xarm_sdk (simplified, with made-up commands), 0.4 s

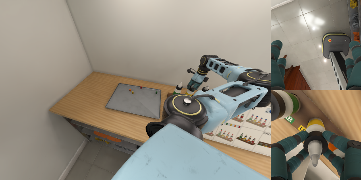R 36 -733 155, -1 0 -100, -33 -94 0, 23, tips 18 -20 131, 19 19 131, -19 20 131, -19 -20 131. L 454 342 265, 0 0 -100, 0 -100 0, 112, tips 19 66 131, 19 -66 131, -19 -66 131, -19 66 131. Base. Head -54 44. Camera 99 -67 626, 42 -58 -70, -81 -58 0
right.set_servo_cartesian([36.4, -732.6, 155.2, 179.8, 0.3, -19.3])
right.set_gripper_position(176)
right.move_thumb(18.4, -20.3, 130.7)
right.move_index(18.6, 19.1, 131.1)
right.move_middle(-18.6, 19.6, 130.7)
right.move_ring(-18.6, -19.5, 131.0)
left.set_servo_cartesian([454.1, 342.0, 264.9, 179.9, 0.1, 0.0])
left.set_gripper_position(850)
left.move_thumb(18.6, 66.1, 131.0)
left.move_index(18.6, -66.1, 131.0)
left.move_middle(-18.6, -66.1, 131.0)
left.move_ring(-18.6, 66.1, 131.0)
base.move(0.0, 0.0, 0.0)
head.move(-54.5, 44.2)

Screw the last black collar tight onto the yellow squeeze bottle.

right.set_servo_cartesian([36.3, -731.6, 142.7, 179.9, 0.4, -19.3])
right.set_gripper_position(17)
right.move_thumb(18.1, 14.1, 110.9)
right.move_index(18.6, -29.9, 91.1)
right.move_middle(-18.6, -28.0, 94.8)
right.move_ring(-18.6, 29.9, 92.2)
left.set_servo_cartesian([453.9, 343.2, 264.5, 179.9, 0.2, 0.0])
base.move(0.0, 0.1, 0.0)
head.move(-54.3, 44.3)
